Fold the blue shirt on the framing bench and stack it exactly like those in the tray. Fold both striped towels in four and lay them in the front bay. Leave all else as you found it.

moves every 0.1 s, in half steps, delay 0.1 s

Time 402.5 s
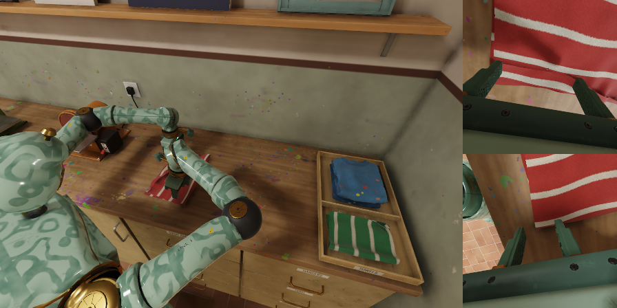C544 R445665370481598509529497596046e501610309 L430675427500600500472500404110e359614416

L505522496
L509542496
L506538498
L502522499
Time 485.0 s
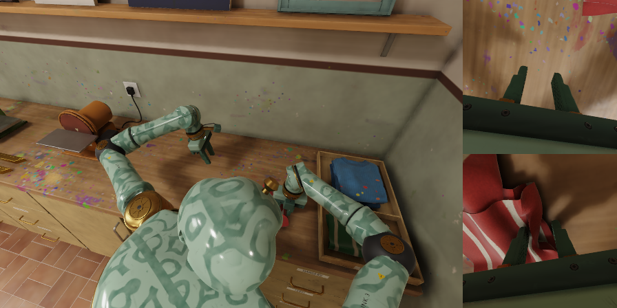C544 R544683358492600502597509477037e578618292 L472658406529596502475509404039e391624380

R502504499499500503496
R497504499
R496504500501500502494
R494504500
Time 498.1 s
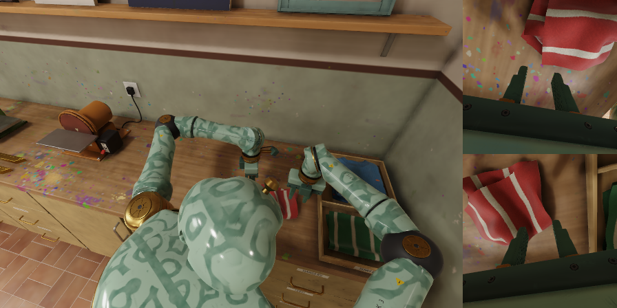C544 R556662358494600507596507472039e582605286 L516669384508600499496500400039e441611398

R537464437 L502522480500474504500
R524476460501500502500 L501512487501482502500
R508490484
L500500500
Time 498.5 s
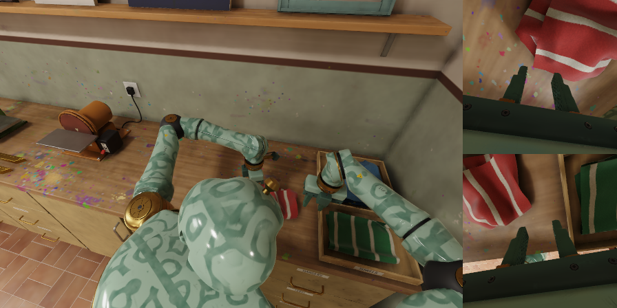C544 R563655346493599509596510472039e590601273 L517674380505600500513500401039e444611398

hold
L502502499498500501500
L504520498500496504500
L508540499499494507500
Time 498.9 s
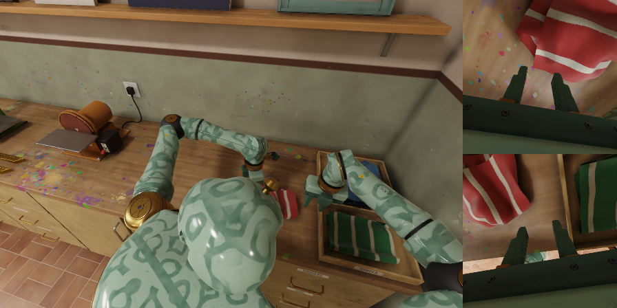C544 R563655346493599509596510472039e590601273 L517674380505600500514500401039e445611398

L506538500
L502524499499498503500
L497514499
L499514498
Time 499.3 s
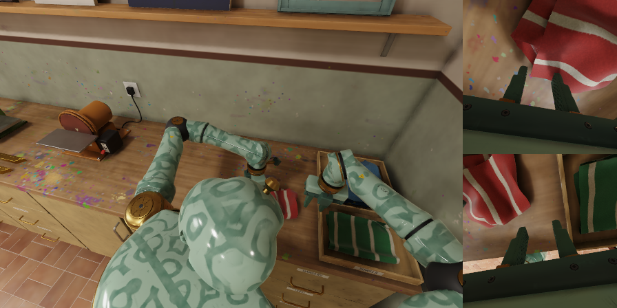C544 R563655346493599509596510472039e590601273 L518681380502600499517499401039e448614398

L500516500
L500514500
R499498498 L499508498
hold
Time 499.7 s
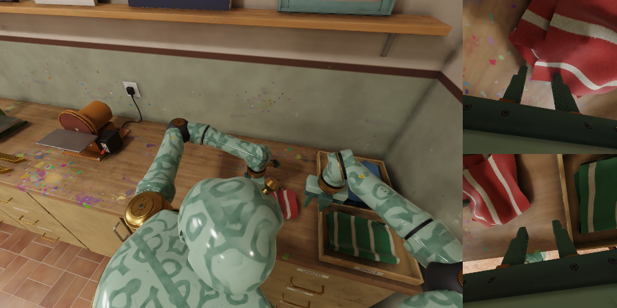C544 R563655346493599509596510472039e590601273 L518684380501600499517499401039e449616399

hold
hold
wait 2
L499500498500500500493
L500500496500500500488
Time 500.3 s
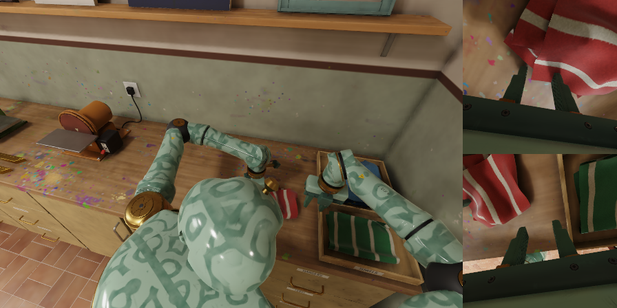C544 R563655346493599509596510472039e590601272 L518684380502600499517499401036e449616399

L500500494
L500500494502500499493
L500500494
L500500494500500500495
